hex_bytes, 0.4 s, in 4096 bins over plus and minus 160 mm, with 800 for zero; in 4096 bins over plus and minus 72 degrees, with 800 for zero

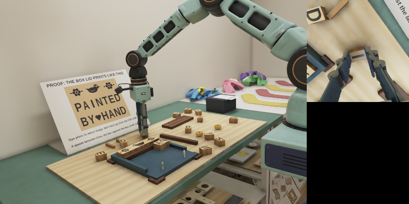R -69 333 984, -1 100 0, -33 0 94, 33. Base. Camera 379, -2 22 97, 100 8 0

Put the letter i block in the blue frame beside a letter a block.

801801774800800800CF5800800800
